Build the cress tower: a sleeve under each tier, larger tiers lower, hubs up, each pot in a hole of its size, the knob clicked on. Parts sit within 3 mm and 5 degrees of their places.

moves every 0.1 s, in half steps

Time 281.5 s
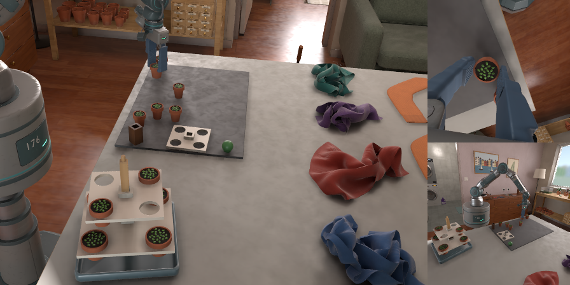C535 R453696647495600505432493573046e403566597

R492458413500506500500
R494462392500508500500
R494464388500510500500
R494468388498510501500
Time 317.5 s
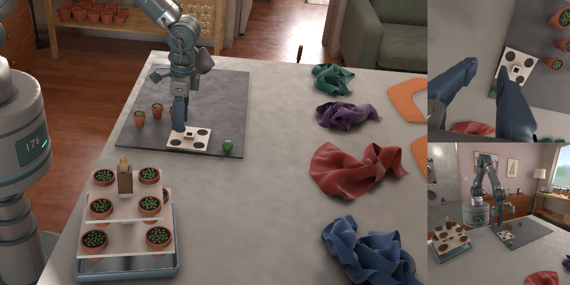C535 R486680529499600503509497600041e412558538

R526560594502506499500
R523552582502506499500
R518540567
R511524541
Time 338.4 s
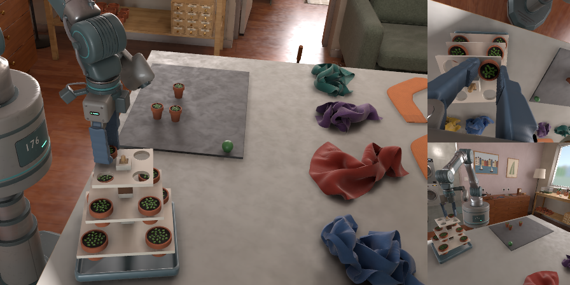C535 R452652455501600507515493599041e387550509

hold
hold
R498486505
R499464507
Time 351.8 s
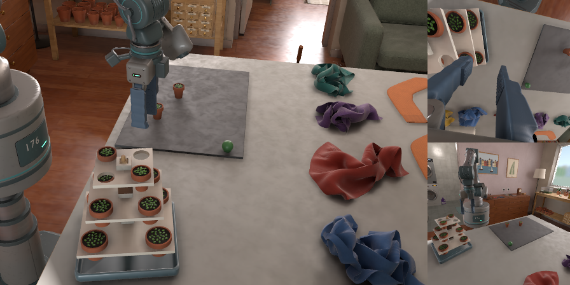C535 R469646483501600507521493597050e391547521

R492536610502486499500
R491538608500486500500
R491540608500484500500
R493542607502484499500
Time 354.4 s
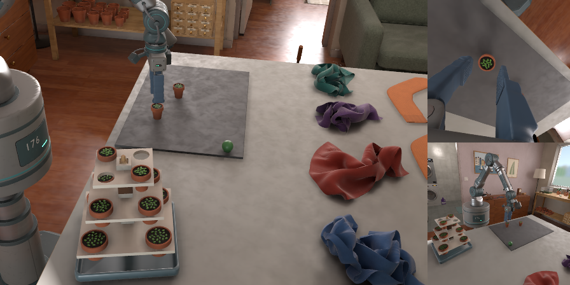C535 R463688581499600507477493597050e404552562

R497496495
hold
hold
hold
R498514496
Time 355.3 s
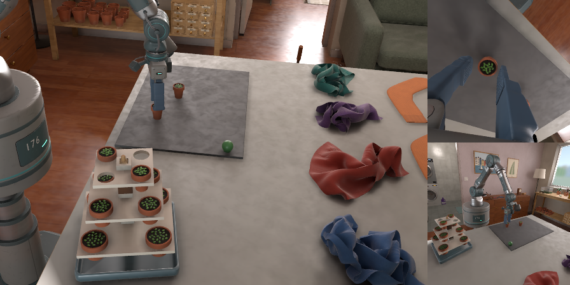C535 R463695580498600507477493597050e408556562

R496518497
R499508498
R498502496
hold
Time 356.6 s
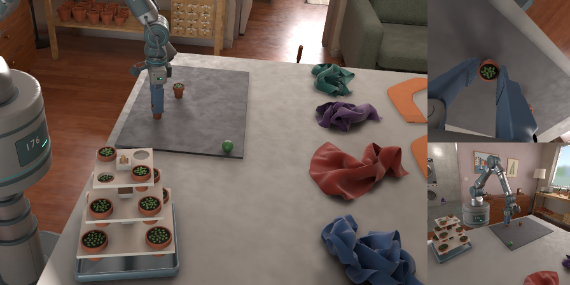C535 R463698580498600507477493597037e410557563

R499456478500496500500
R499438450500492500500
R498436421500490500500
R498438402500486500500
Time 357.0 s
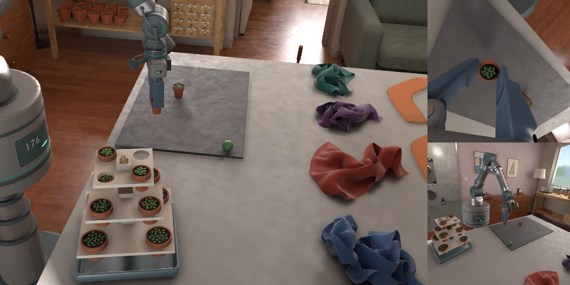C535 R463687569498600507472493596037e404552557

R498440397500486500500
R497444395498484501500
R497444395498484501500
R498446393498482501500
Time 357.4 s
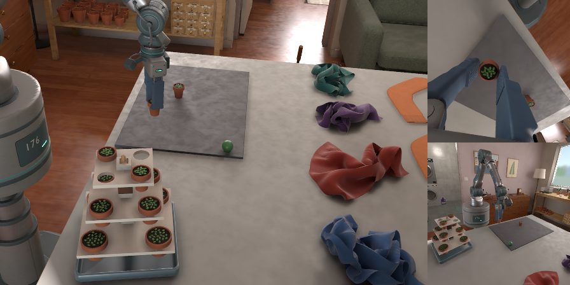C535 R464677551498600507463493592037e397547547

R498446393498482501500
R498448393498482501500
R498448393498482501500
R497448391498482501500
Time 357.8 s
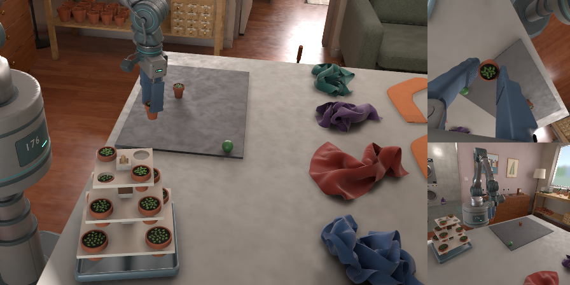C535 R464667529497600507451493587037e392544538

R497448391498482501500
R500450392498482501500
R500450392498482501500
R500452392498482501500
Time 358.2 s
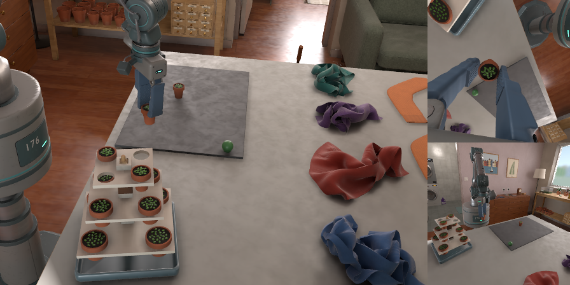C535 R464656505496600506439493579037e390544531

R498452393498482501500
R498454393498482501500
R500454392498484501500
R499456390500484500500
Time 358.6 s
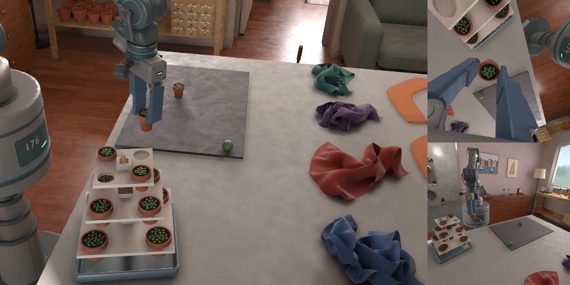C535 R464647483495600506430493571037e390546523

R499458390500484500500
R497462391498486501500
R497468395497488499500
R499482412497490499500
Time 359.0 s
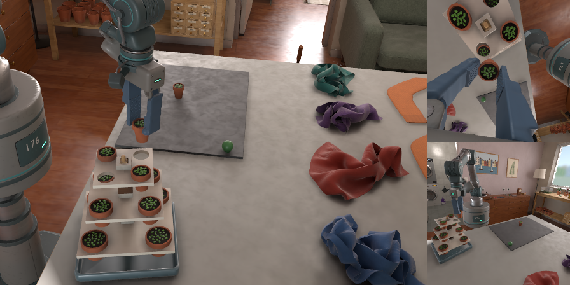C535 R464640461495600505424493564037e393551513

R499492436498492501500
R500498467498496501500
hold
hold
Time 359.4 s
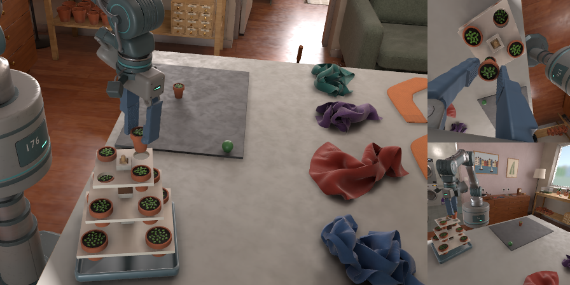C535 R464640454494600505422493562037e395554508

hold
hold
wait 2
R499498507
hold
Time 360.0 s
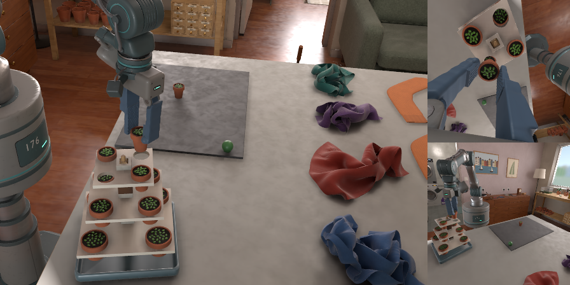C535 R464640455494600505422493562037e395554508

hold
hold
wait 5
R500516504
R500536504
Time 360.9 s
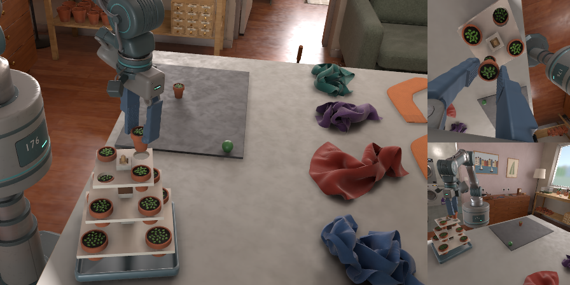C535 R464640455494600505422493562037e395554508

R500550504
R499548503
R497536504
R497520504
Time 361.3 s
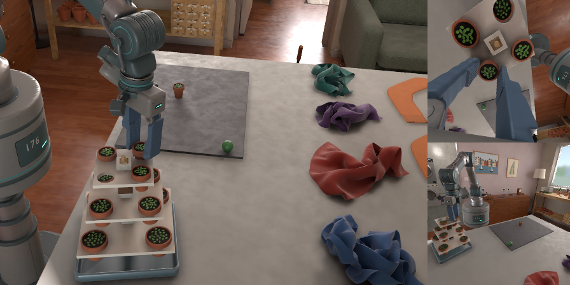C535 R465650455494600505422492562037e397556507

R499506503
R499500503
hold
hold
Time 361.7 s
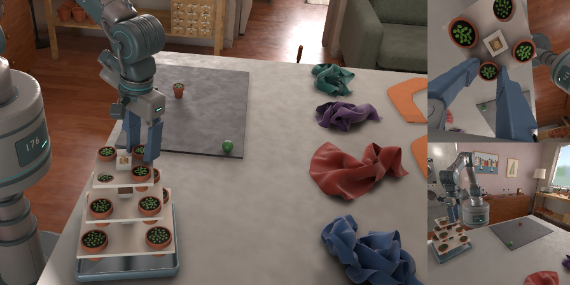C535 R465652455494600505422493562037e397557507

R498498501500500500512
hold
hold
hold
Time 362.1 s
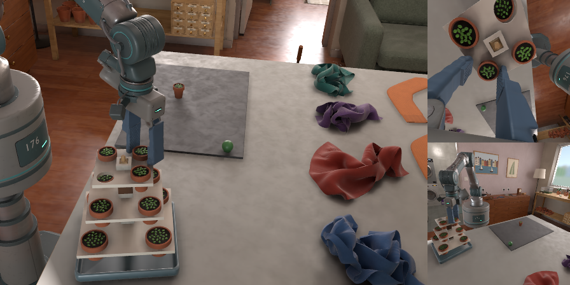C535 R465652455494600505422493562050e397557506

R498484505
R495460509500498500500
R497448532499496498500
R500456571499494498500
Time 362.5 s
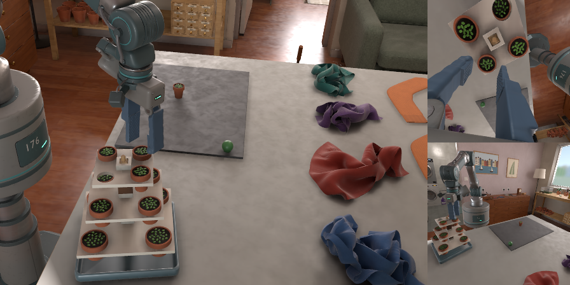C535 R464646458495600505421493561050e395554509

R504478604500492500500
R507498618499490503500
R508512620501488502500
R508520620500488500500
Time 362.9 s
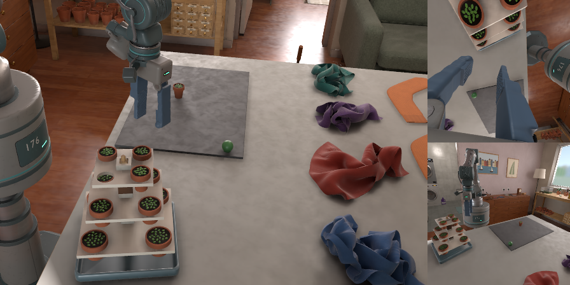C535 R466646481494600504417493555050e392548520

R505524619502488499500
R505528619502488499500
R506528616502488499500
R506530616502488499500
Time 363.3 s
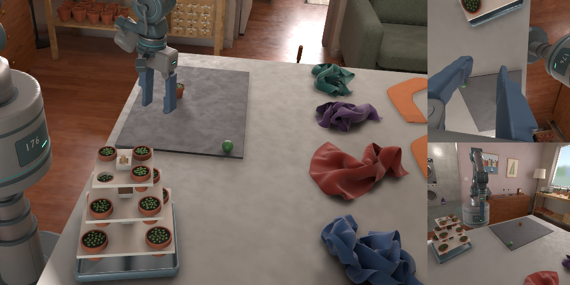C535 R467652505494600503413493548050e391545530

R506532616502488499500
R506534616502488499500
R506534616502488499500
R505536615502488499500
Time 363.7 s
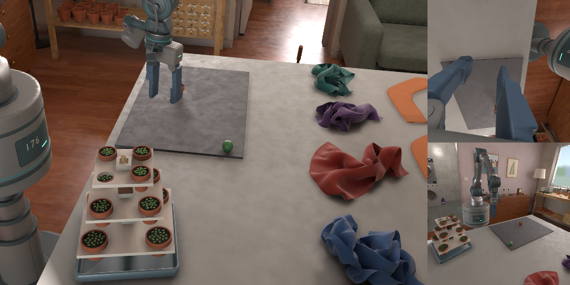C535 R468659525494600502409493542050e393545538

R505536615502486499500
R507536614502486499500
R507534614502486499500
R504536613503488501500
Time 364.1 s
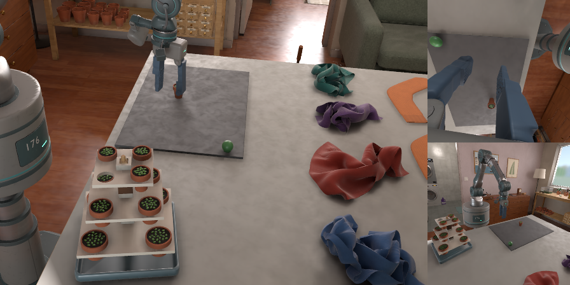C535 R470667551493600502405493532050e397546547

R504536613502488499500
R507538614502488499500
R507536614502488499500
R506538612502488499500
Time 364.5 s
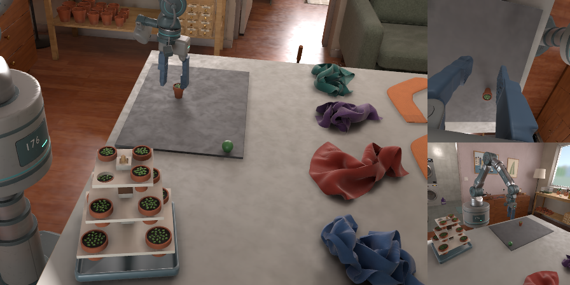C535 R471675574493600501403493524050e402551557

R508536611502488499500
R506538612502488499500
R508538611502490499500
R505538610502490499500
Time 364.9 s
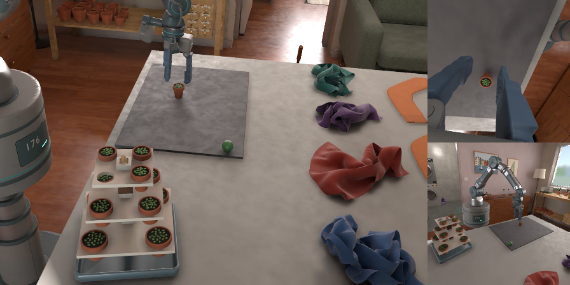C535 R473683597493600500402493516050e408557569

R506534597502492499500
R503528576502492499500
R502516547
R501506522
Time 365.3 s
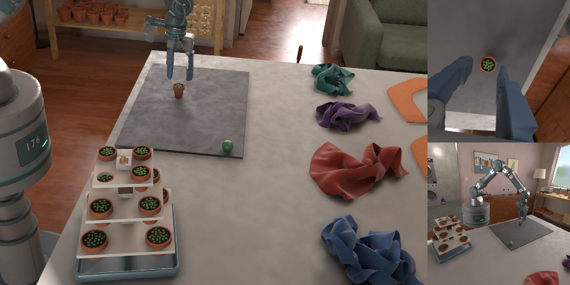C535 R474688611493600500401493512050e411564579

hold
hold
hold
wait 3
R496496495
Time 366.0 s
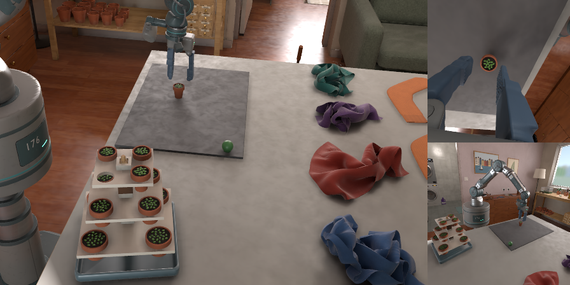C535 R474689611493600500401493512050e412564579

hold
R497496495
hold
hold
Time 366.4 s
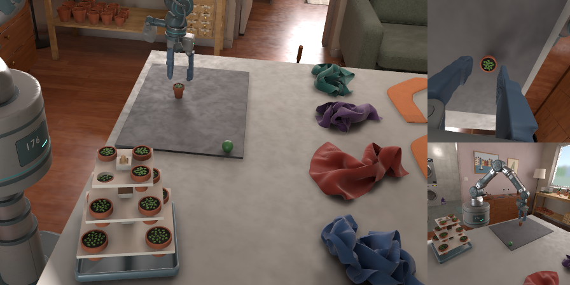C535 R474688610493600501401493512050e412564579

hold
R496514502
R497530504
R499540503
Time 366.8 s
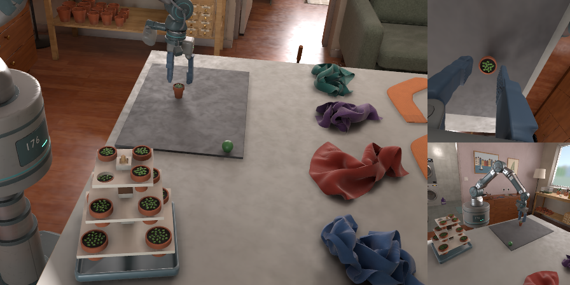C535 R474693611493600500401493512050e413565579

R501538502
R497530499
R497518499
R499508498
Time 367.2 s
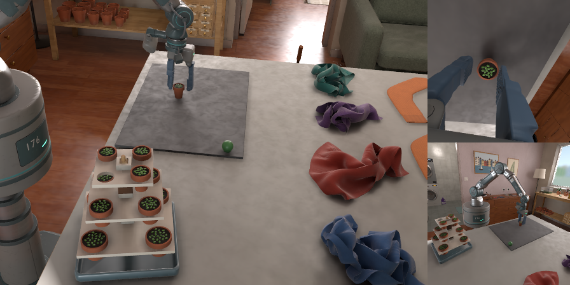C535 R474698611493600500401493512050e416569581

hold
hold
R499496498
R499496498502500499477
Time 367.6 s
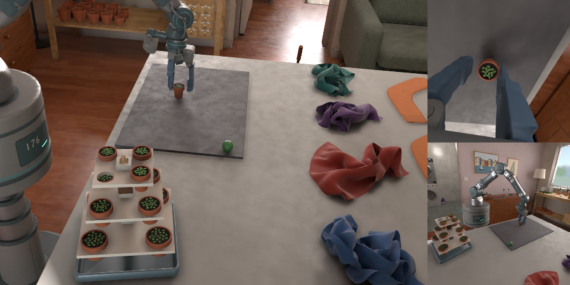C535 R474699611493600500401493512050e416569581

hold
R497496499500500500500
hold
hold
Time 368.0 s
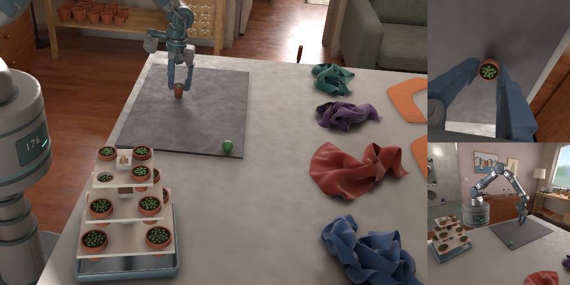C535 R474699611493600501401493512038e416569581

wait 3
R498478490
R496458478500502500500
R491442447500504500500
R485442421500506500500
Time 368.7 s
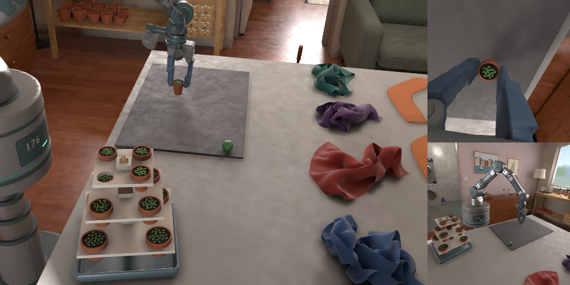C535 R474694608493600501401493513038e413565577

R483444402500508500500
R483446398500508500500
R482448396498508501500
R482448396498510501500
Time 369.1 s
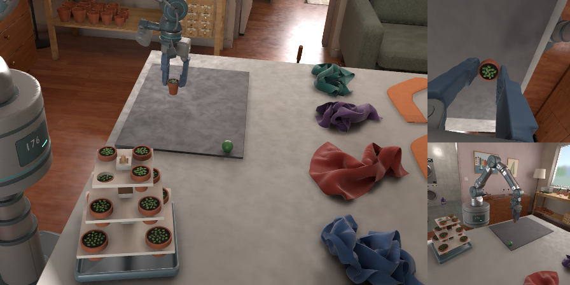C535 R471682587494600502402493518038e406555565

R481450394498510501500
R481450394498510501500
R480450392498510501500
R483450393498510501500
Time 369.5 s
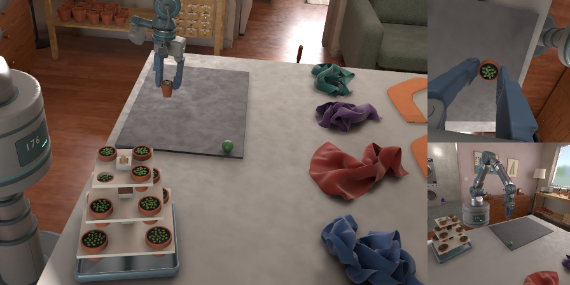C535 R468674568494600502403493524038e399548554

R480452392498510501500
R483454393498510501500
R481454394498510501500
R483454393498510501500
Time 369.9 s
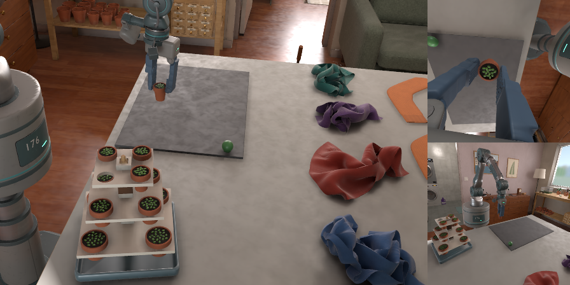C535 R465663544494600503405493532038e392544545

R482454391498510501500
R482454391498510501500
R483454393498510501500
R483454393498510501500
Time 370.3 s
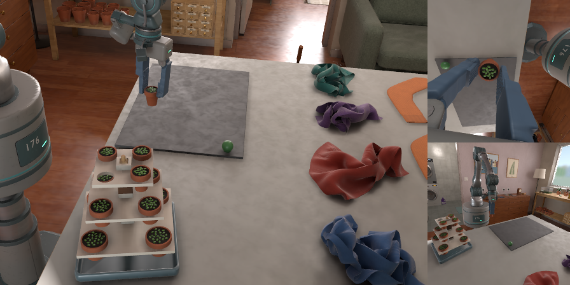C535 R462655523494600503408493539038e386541538

R482456391498512501500
R482456391498512501500
R482456391498510501500
R483458393498510501500
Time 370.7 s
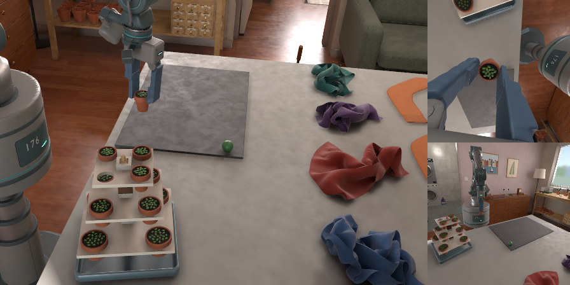C535 R459646501494600504411493545038e383541531

R482460391498510501500
R482462391498510501500
R484464390498510501500
R484466390498510501500
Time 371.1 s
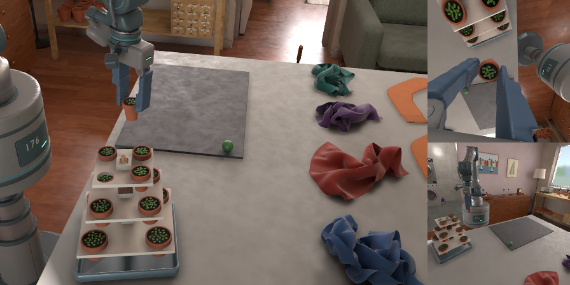C535 R455639479494600504415492551038e383543523

R482468391498510501500
R482472391497510499500
R481478389497508499500
R481486389498508501500
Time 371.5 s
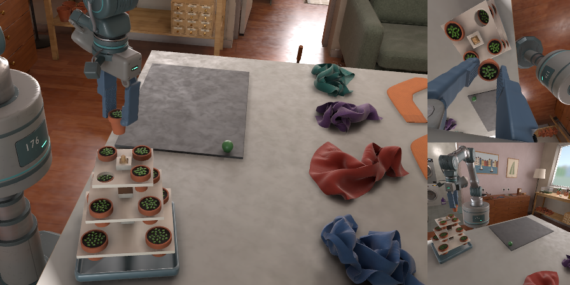C535 R453634459494600505418493557038e385547513

R482500391500508500500
R483516402497508499500
R487532431497506499500
R492540464
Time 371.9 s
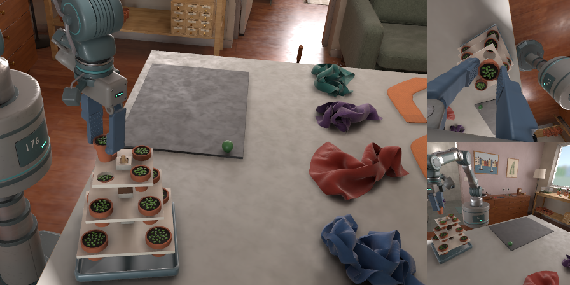C535 R449636437494600505421492561038e388554501

R498528490498502501500
R497510499
hold
hold
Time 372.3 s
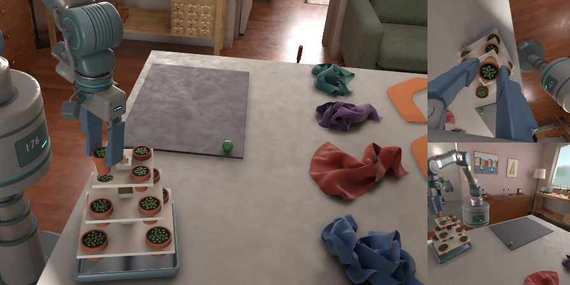C535 R449640435494600505422492562038e389556499

hold
R500498504
R499498507
R500496509
hold
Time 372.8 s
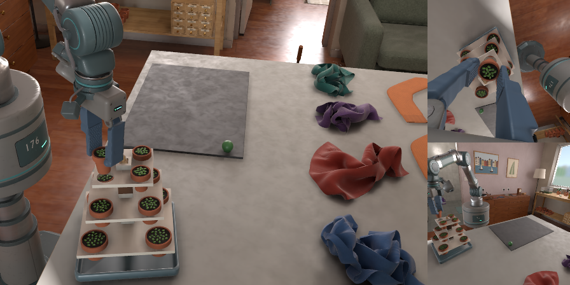C535 R449640435494600505422492562038e389556500

hold
hold
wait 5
R497518504
R497536504
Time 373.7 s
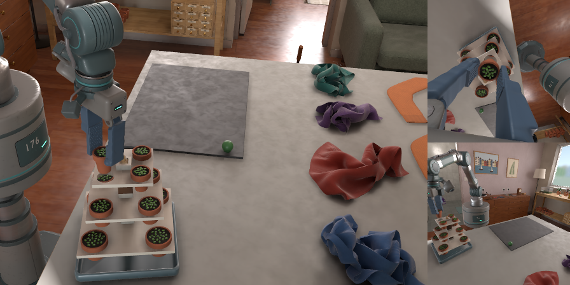C535 R449641435494600505422493562038e389556500

R497550504
R498544501499500498500
R497534504
R497520504
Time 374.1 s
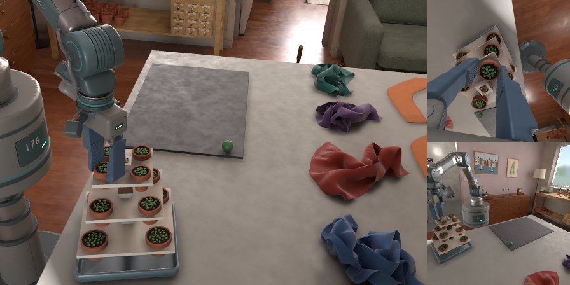C535 R449650435494600505422493562038e391557498

R499508503
hold
hold
hold
R497496504500500500512
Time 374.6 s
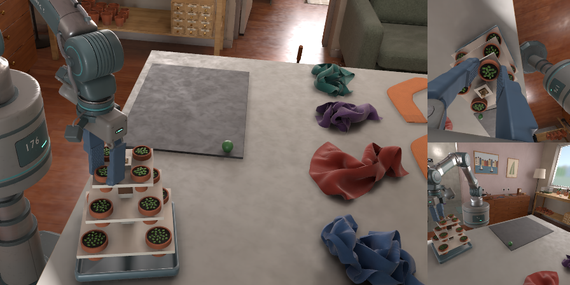C535 R449652435495600505422493562038e391558498

hold
hold
hold
R497484504
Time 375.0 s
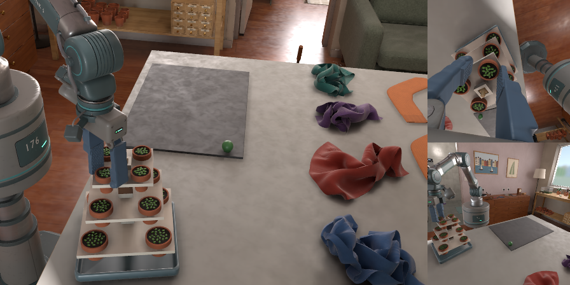C535 R449652435495600505422493562050e391558498

R496462506
R507440519
R525432544500498500500
R544450570500496500500
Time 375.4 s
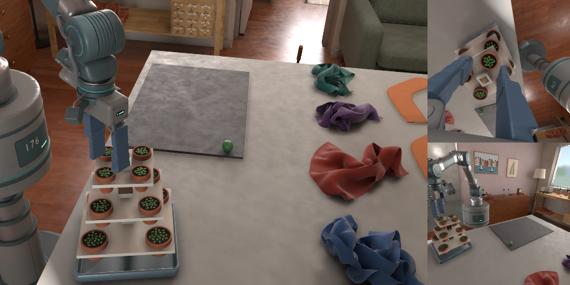C535 R451643439495600505422493562050e390555502

R557482588500494500500
R560514596500494500493
R563532596
R560540596500496500500
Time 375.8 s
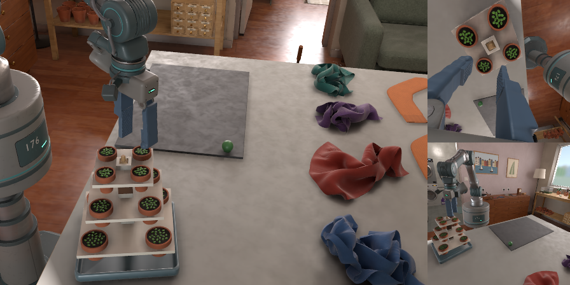C535 R463643457494600504420493559049e394553510

R559546594500494500500
R558548592502494499500
R558552592502494499500
R558554590501494497500
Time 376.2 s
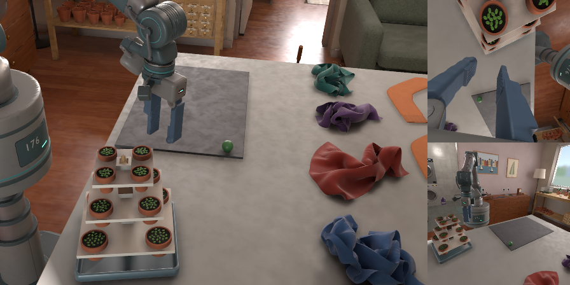C535 R473652473493600504418492556043e401556515

R556556591499494498500
R555556589499494498500
R557556588502494499500
R557556588502494499500
